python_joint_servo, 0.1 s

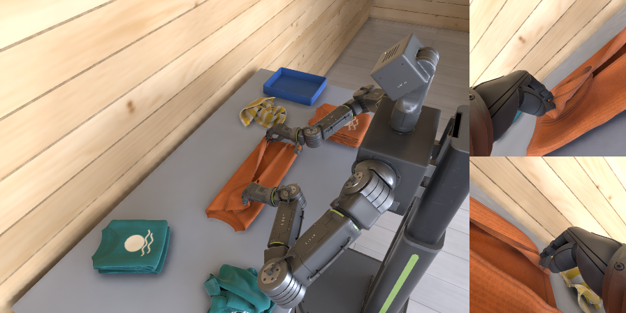R joints 41 55 -78 121 -28 -66 95, 529 -179 29, 64 0 -77, 77 0 64, 0, tips 13 31 105, 18 43 106, 8 45 106, -11 39 102, -23 40 92. L joints 38 60 -75 141 -15 -78 85, 440 169 51, 48 0 -88, -88 2 -48, 0, tips 12 -33 104, 18 -43 106, 3 -41 107, -10 -38 102, -23 -40 92. Torso joints 657. Base. Camera 53 843 981, 40 -61 -68, -86 -50 -5
right.servo_j([0.722, 0.952, -1.360, 2.113, -0.497, -1.144, 1.660])
right.gripper.move(0.000)
right.move_thumb(0.013, 0.031, 0.105)
right.move_index(0.018, 0.043, 0.106)
right.move_middle(0.008, 0.045, 0.106)
right.move_ring(-0.011, 0.039, 0.102)
right.move_little(-0.023, 0.040, 0.092)
left.servo_j([0.659, 1.053, -1.304, 2.462, -0.257, -1.354, 1.478])
left.gripper.move(0.000)
left.move_thumb(0.012, -0.033, 0.104)
left.move_index(0.018, -0.043, 0.106)
left.move_middle(0.003, -0.041, 0.107)
left.move_ring(-0.010, -0.038, 0.102)
left.move_little(-0.023, -0.040, 0.092)
torso.move(0.657)
base.move(0.000, 0.000, 0.000)

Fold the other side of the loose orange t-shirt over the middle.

right.servo_j([0.721, 0.938, -1.356, 2.089, -0.515, -1.140, 1.669])
right.move_thumb(0.018, 0.064, 0.087)
right.move_index(0.015, 0.023, 0.095)
right.move_middle(0.004, 0.033, 0.101)
right.move_ring(-0.011, 0.038, 0.102)
right.move_little(-0.024, 0.040, 0.092)
left.servo_j([0.660, 1.036, -1.300, 2.431, -0.272, -1.345, 1.483])
left.move_thumb(0.017, -0.063, 0.088)
left.move_index(0.016, -0.023, 0.096)
left.move_middle(0.005, -0.029, 0.100)
